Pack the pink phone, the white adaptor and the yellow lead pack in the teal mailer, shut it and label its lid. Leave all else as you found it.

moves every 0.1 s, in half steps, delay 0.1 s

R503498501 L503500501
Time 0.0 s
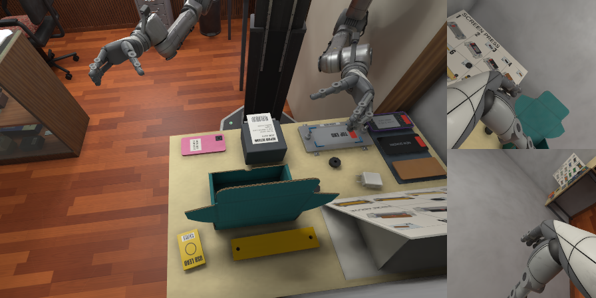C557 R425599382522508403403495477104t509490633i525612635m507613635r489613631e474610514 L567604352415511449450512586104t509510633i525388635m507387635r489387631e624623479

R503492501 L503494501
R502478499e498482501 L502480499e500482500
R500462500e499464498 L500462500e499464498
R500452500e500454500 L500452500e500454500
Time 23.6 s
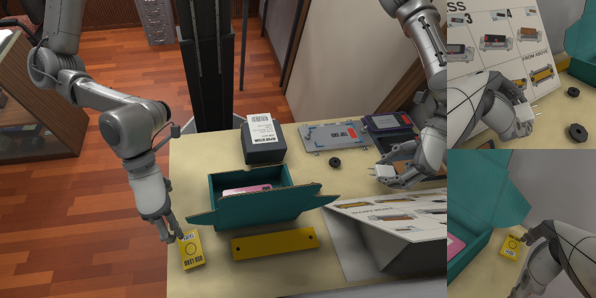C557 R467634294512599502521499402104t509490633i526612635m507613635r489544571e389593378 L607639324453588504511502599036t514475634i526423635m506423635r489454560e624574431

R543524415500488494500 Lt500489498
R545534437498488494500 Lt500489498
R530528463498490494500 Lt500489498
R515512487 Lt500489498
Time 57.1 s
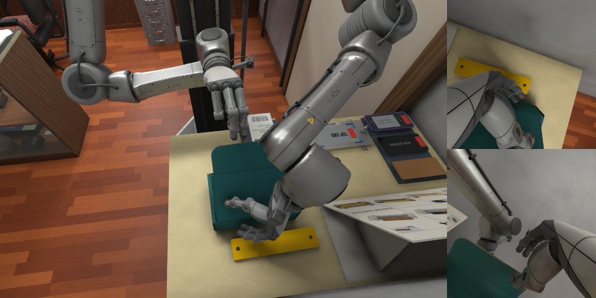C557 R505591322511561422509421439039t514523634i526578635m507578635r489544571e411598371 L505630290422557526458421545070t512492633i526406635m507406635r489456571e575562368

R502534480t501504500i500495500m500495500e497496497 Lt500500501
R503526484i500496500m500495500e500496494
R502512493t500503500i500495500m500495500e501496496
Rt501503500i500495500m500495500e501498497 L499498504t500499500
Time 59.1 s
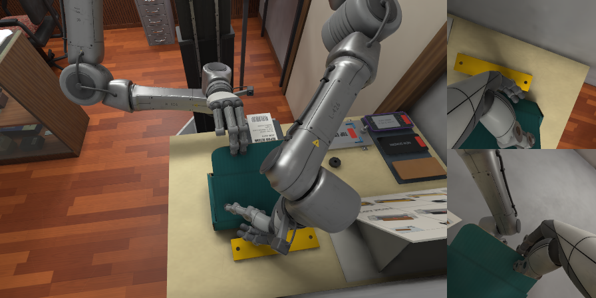C557 R506598317513540409506408460001t517544634i526561636m507560635r489544571e411597370 L505630289421550535459414531070t512492634i526406635m507406635r489456571e564558363

R501506502469500495500t504533483i496482492r500500497
R499510504475500495500t503532483r500500497
R499512509t503532483r500500497
R498514513t503532484r500501497 Lm500501500
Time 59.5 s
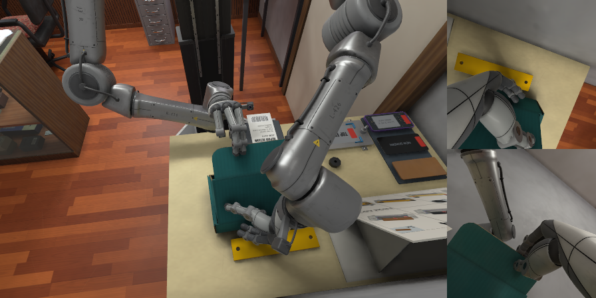C557 R506599316513520403503402480000t518545633i525560635m510560635r489544566e413597369 L505630289421550535459414531070t512492634i526406635m507406635r489456571e564558363

R498516515503500501500t503531484r500501497
R499514511t503531484r500501497
R499508504503500501500t503531484m495483490 Lm499502500
Rt503530484r500501498 Lm499503500
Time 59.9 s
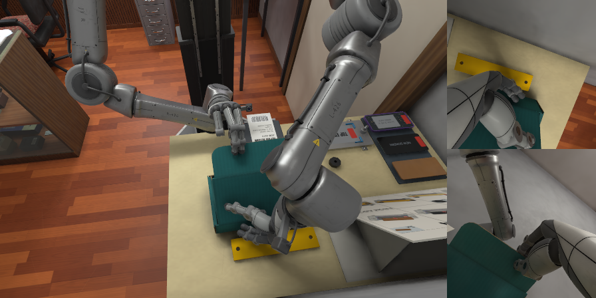C557 R505601319514520403503402480000t518546633i524560635m510560635r489545562e413598371 L505630289421550535459414531071t512492634i526406635m508404635r489456571e564558363

Rt503530484
Rt503530484r500502499
R501508502504500501500t502524488i498486494m495486492 Lm499504500
R500518506515500502500t501520491i499488495m495487493 L499498504498500501500m498504500
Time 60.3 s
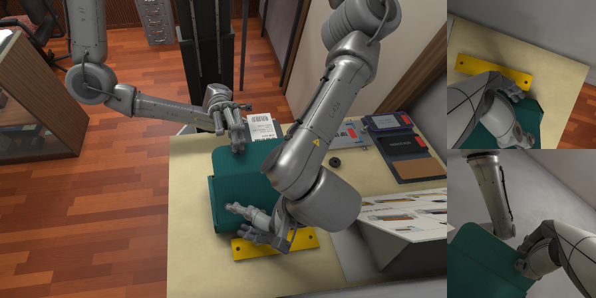C557 R505602319514521403503402479000t518546633i524560635m510560635r489547560e413598371 L505630289421550535459414531070t512492634i526406635m507405635r489456571e564558363

R500528506522500504500t501516493i499489496m496489494 L500498506496500499500
R499534504525500505500t500513495i498490496m499490495e495506510 L500498506
R502538499523500505500t500509497i498490497m500490496 L500500506497500499500m498505499
R503542495520500504500t500511496 L500502506496500499500m498507499
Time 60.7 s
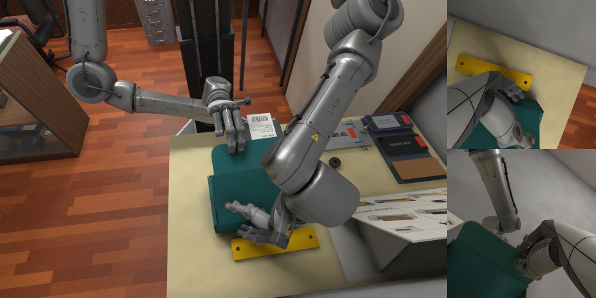C557 R505606322513534407505406466000t518549632i526562636m506562635r489547560e411599374 L505629289421552533459415534071t512492634i526406635m508403636r489456571e565559363

R503542491518500503500t500510496i498490496m500490496 L500502508496500499500
R503534489518500503500t500509496 Lm497508500
R501526489515502502500t500509497i497491497 L502500506500500500500
R498518488509502501500t500509497m499491497 Lm496509500
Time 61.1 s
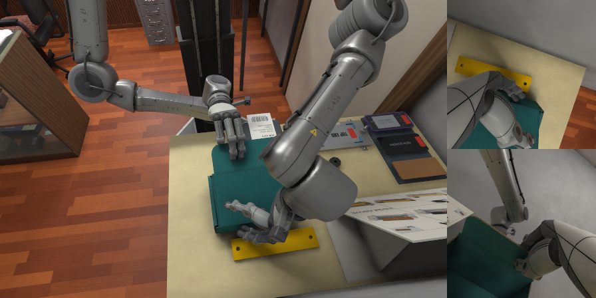C557 R505613322513545411506410456000t518548632i526561635m507561635r489547560e411601376 L505630289422554532458417538071t512492634i526406635m508403635r489456571e568560364

R499512490t500509497
Rt500509497 Lm496510499
Rt500509497
R500504492t500505498i499496498m500496498 Lm496510499
R499494498503498501500t500501500i500501500m501500500 Lm496511499
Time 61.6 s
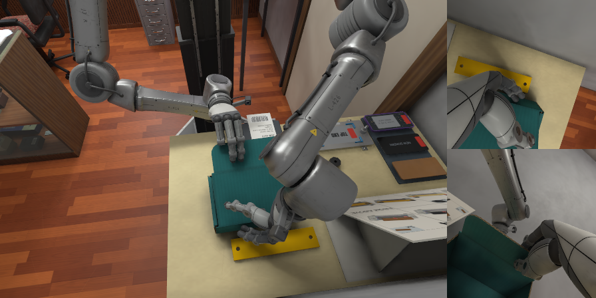C557 R505613322513546412506411454000t518547633i525561636m506561635r489547560e411601377 L505630289422554531459417538071t512492634i526406635m508404635r489456571e569560365

R499490503t500500499m500501500 Lm496511499
R499492504i500501500m500501500
R499486503503500501500t500500499i500501500m499501500
R500472500506500500500t500499500i500502500m500502500e498490486
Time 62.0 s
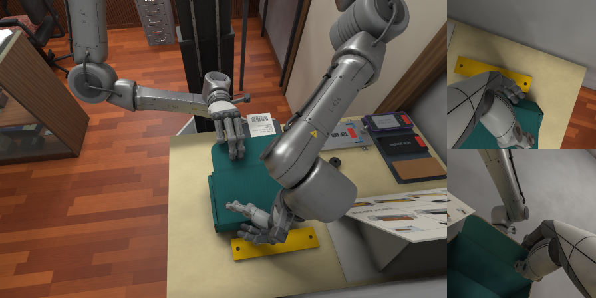C557 R505612322513547413507412453001t518545633i525562636m507562635r489547560e410601377 L506630289422554532459417538069t512492634i526406635m505408635r489456571e569560365

R503462495509500501500t499495500i500505500m500505500 L500496506m499505499
R503460491509498501500t498490501i500507500m500507500r500498505 Lm499501500
R502460487509500501500t498490501 Lm499498500
R502460485509500501500t499493501m500503500r500499506 Lm500497501
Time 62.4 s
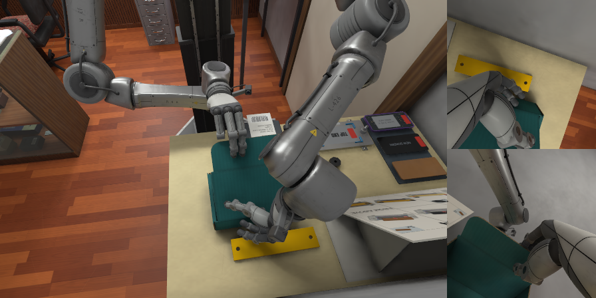C557 R505605321513553416508415448014t517538633i525568636m506568635r489546563e410599374 L505630290422553532458417537066t512492634i526406635m504414634r489456571e569560365

R503462482511500501500t499496501r500499505 Lm502496501
R504464480511500501500r500499505 Lm503495501
R505472484509500501500m500499500r500498504e508488479 Lm503495500
R502484493
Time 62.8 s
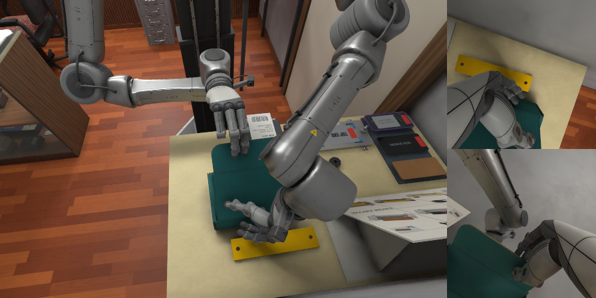C557 R506598316512559420509420441022t516532634i525570636m506570635r489544570e410598372 L505630290422553532458417537069t512492634i526406635m506409636r489456571e569560365

hold
hold
R501498502
Rt501504500i500496500m500497500
Rt501505500i500494500m500495500
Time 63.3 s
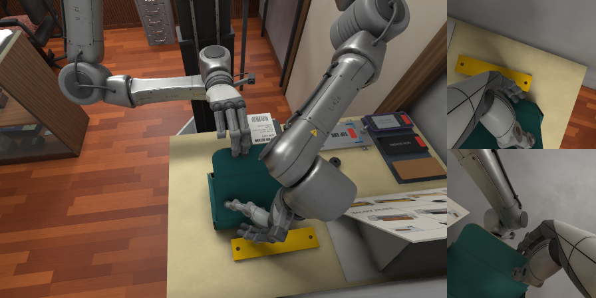C557 R506597316512560421509420440021t516532634i525570636m506569635r489543571e411597370 L505630290422553532458417537070t512492634i526406635m507406635r489456571e569560365

Rt501505500i500494500 L501498504501498502500
R499498504t501504500i500494500m500495500
Rt501504500i500499500m501500500 L501498504502498499500
R499498504t501504500m500501500 L501498504502500499500
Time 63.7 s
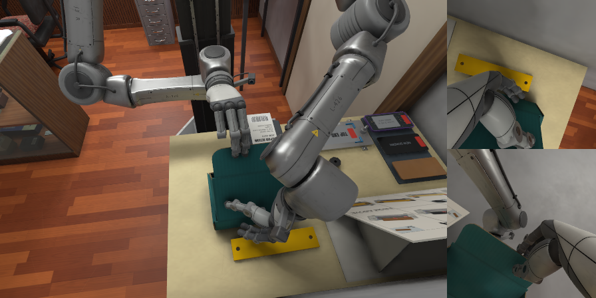C557 R506597316512560421509420440009t516538634i526563636m507564636r489543571e411597370 L506630290421553532459416536070t512492634i526406635m507406635r489456571e570560365

R499498503t501504500i500500499
Rt501504500 L501498504503500501500
R499498504491502499500t501504500 L501498502504500501500
R498502507478502496500m500499500 L500496500509500501500
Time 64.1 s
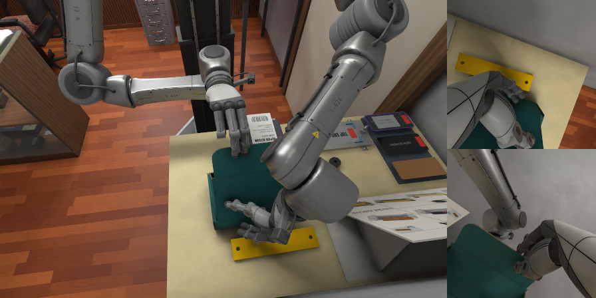C557 R506597316512560421509420441005t517543634i526564635m507565636r489543571e411597370 L506630290421552533459416534070t512492634i526406635m507406635r489456571e569560365

R499506509467500496500t500507497i499495499m500495498r500500499 L500496500509500501500
R498508507465498494500t502519491i498488496m500489495r500500497 L499498503506500500500
R500508506465500494500t504531483i497482492m499483491e504496492
R501506504465500494500t504532482i497482492m499484491r500500497e511494488
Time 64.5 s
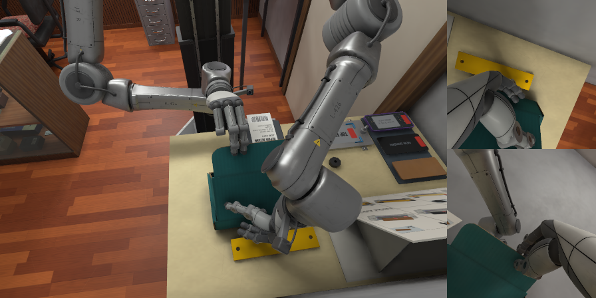C557 R506597317514540410506409460000t518547633i526563635m507563635r489543569e410597371 L506630289421550535459414530070t512492634i526406635m507406635r489456571e564559363

R503508503467500496500t504531482i496482492m499483491r500500497
R501508504474500496500t503530483r500500497
R499512509482500497500t503530483i496481492r500500497
R498514513t503530484r500501497
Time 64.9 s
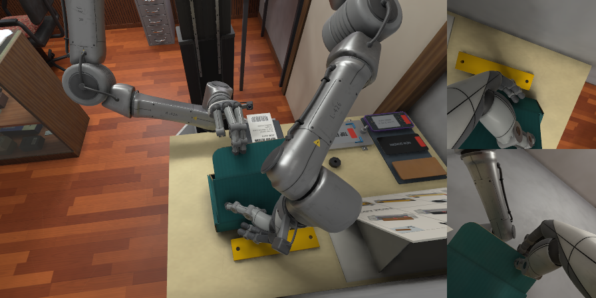C557 R506599317514520403503402480000t518549632i524563635m509563635r489543566e412597370 L506630289421550535459414530070t512492634i526406635m507406635r489456571e564559363

R498518513t503529484r500501497 Lm499501500
R500518513503500501500t503529484r500501497
R499522511504500501500t503529484r500501498
R500526506504500501500t503529484 L501498504m499503500
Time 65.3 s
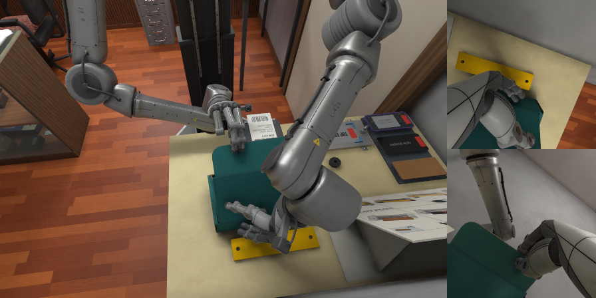C557 R505602320514520403503402481000t519549632i524563635m510563635r489544562e413598371 L506630290421550535459414530071t512492634i526406635m508404635r489456571e564558363

R501528502506500500500t503528485m496482490r500502499
R501528497509500503500t502526485m496481490 Lm498505500
R501524496509500503500t502526485
R503518495t503528484m495483492 Lm496507500
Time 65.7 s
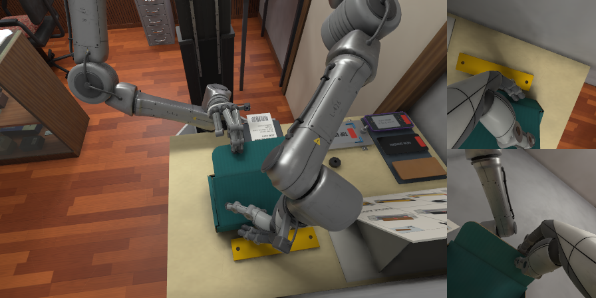C557 R505606322515523404503403477000t519551631i524563635m511564634r489546561e412599374 L506630289421550535459414531072t512492634i526406635m509402635r489456571e564558363

Rt503528484 Lm496508500
Rt503528484 Lm495509500
Rt503528484
R503510491505500503500t503528484 Lm495510499
R503514489507500502500t503528484 L498500513m494511499
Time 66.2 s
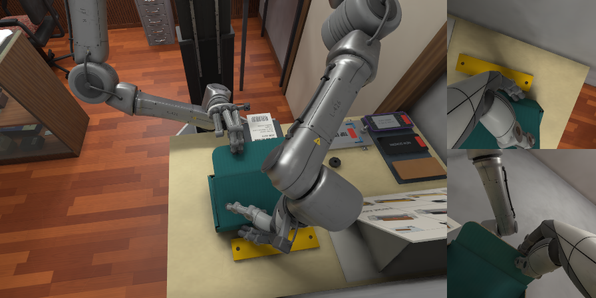C557 R505606322515524404503403476000t519551631i524563635m510564635r489547560e412600374 L506630289421551534459414532072t512493634i526406635m509402635r489456571e564558363

R503518489509498501500t503528484 Lm494512499
R501520489509498503500t503528484 L498502515m494513499
R500520487509498503500t503528484 Lm493515499
R501518489511500503500t503529483i498481492 L498502515m494515499
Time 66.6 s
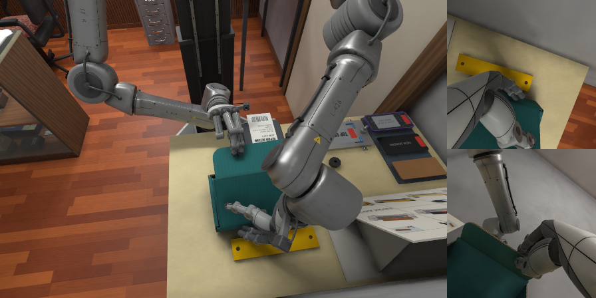C557 R505608322516528405504404473000t519550632i524563635m510563634r489547560e411600375 L506630289421551534459415532072t512493634i526406635m508402635r489456571e565559363

R501516491511500503500t504531481e500496494 L500498513
R500516492511500503500t504533480i498483493
R500514492t505534480i498484493m496484493 Lm496514498
Rt504533482i498482493m496483493 Lm497515498
